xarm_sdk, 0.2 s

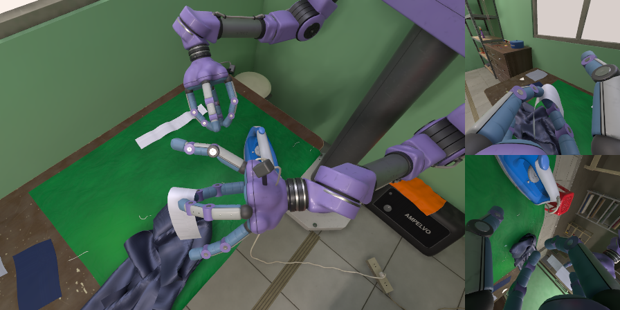R 645 -111 216, 8 78 -63, 38 56 74, 195, tips 0 -110 179, 20 0 179, 0 109 179, -19 0 179. L 829 121 343, 87 -46 -20, -20 -69 70, 195, tips 0 110 179, 10 0 178, 0 -110 179, -9 0 178. Camera 871 309 810, -30 -44 -85, -88 48 6
right.set_servo_cartesian([645.5, -111.1, 216.4, 130.2, -14.3, 162.3])
right.set_gripper_position(850)
right.move_thumb(0.0, -109.9, 178.8)
right.move_index(19.5, -0.3, 178.6)
right.move_middle(0.0, 109.5, 179.0)
right.move_ring(-19.2, -0.2, 179.0)
left.set_servo_cartesian([828.9, 121.3, 343.3, 106.0, -43.5, 51.2])
left.set_gripper_position(850)
left.move_thumb(0.0, 109.9, 178.8)
left.move_index(9.9, 0.1, 178.2)
left.move_middle(0.0, -109.8, 178.8)
left.move_ring(-9.1, -0.1, 177.7)

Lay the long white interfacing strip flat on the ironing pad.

right.set_servo_cartesian([650.0, -87.5, 240.4, 123.2, -20.1, 160.6])
right.move_thumb(0.0, -109.6, 178.9)
right.move_index(19.9, -0.4, 178.7)
right.move_middle(0.0, 109.4, 179.0)
right.move_ring(-19.5, -0.3, 178.5)
left.set_servo_cartesian([815.0, 100.8, 368.7, 101.4, -40.3, 50.5])
left.move_thumb(0.0, 109.8, 178.8)
left.move_index(5.2, 0.2, 175.8)
left.move_middle(0.0, -109.9, 178.8)
left.move_ring(-5.1, -0.2, 175.3)
